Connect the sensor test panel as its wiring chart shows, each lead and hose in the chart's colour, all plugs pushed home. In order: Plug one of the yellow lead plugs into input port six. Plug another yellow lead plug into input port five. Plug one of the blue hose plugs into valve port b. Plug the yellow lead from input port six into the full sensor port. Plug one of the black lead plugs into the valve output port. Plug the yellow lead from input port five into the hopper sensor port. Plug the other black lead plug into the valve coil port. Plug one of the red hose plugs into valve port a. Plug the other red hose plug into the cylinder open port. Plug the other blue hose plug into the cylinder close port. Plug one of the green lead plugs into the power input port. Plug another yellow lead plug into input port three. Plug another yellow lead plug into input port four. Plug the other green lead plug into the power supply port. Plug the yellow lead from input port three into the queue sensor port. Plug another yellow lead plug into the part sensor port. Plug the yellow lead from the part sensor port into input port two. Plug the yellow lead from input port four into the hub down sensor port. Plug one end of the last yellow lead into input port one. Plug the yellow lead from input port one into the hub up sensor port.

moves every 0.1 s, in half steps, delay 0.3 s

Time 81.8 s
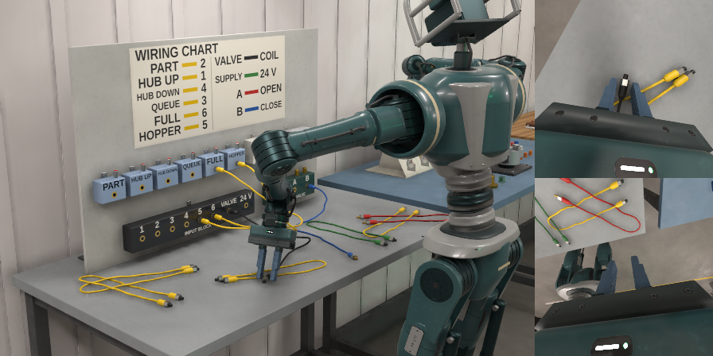C514 R623605799519597482568500573026e686559813 L499670675484590461407500538025e504580633

hold
hold
L500502500
L500506500500498500474
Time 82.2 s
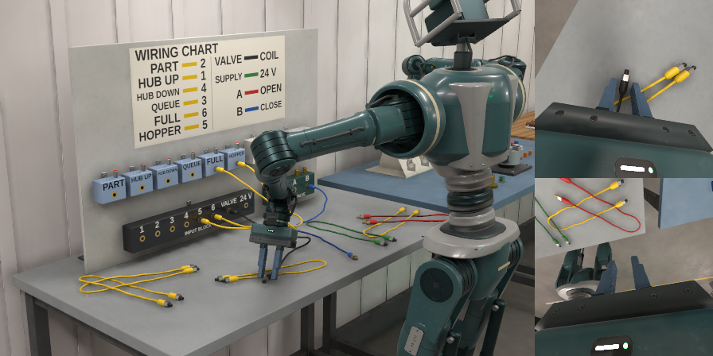C514 R623605799519597482568500573026e686559813 L499670675484591461407500538025e503580633

hold
hold
hold
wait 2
L504476500
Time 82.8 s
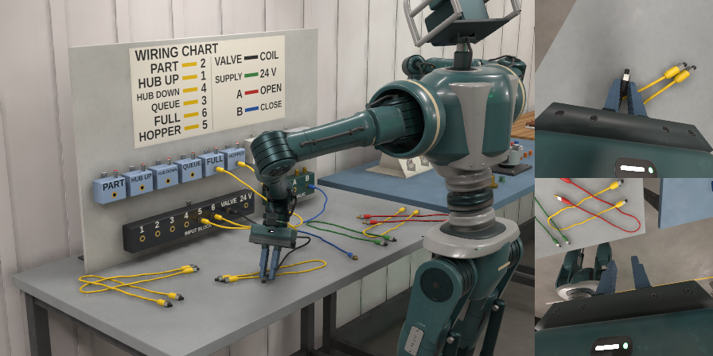C514 R623605799519597482568500573026e686559813 L499670675484590461407500537013e503580634

L510444503500504498500
L529416513500516500500
L553408525500530500500
L576412537500542500500e492480515
